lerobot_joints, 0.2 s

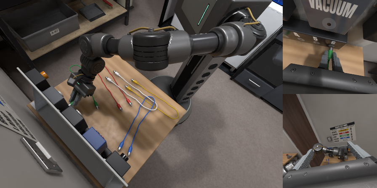R joints 115 40 -51 141 -61 -20 -23, 410 -43 544, 57 82 -7, 81 -58 -8, 110. L joints 96 11 -125 70 -64 -22 6, 723 254 48, 52 36 -77, 56 -83 0, 14. Torso joints 697. Base. Camera 592 605 699, -23 -45 -86, -96 23 14
{"right_j1.pos": 114.8, "right_j2.pos": 39.7, "right_j3.pos": -51.5, "right_j4.pos": 141.3, "right_j5.pos": -61.1, "right_j6.pos": -19.7, "right_j7.pos": -23.0, "right_grip.pos": 100, "left_j1.pos": 96.3, "left_j2.pos": 11.3, "left_j3.pos": -125.0, "left_j4.pos": 70.1, "left_j5.pos": -63.6, "left_j6.pos": -22.2, "left_j7.pos": 5.8, "left_grip.pos": 12, "t1.pos": 697.1, "forward.pos": 0.0, "left.pos": 0.0, "turn_left.pos": 0.0}

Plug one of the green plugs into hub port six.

{"right_j1.pos": 114.5, "right_j2.pos": 39.5, "right_j3.pos": -51.6, "right_j4.pos": 141.0, "right_j5.pos": -61.0, "right_j6.pos": -19.9, "right_j7.pos": -23.6, "right_grip.pos": 100, "left_j1.pos": 95.8, "left_j2.pos": 11.3, "left_j3.pos": -125.5, "left_j4.pos": 67.1, "left_j5.pos": -62.0, "left_j6.pos": -21.3, "left_j7.pos": 3.2, "left_grip.pos": 0, "t1.pos": 697.1, "forward.pos": -0.1, "left.pos": 0.0, "turn_left.pos": 0.0}
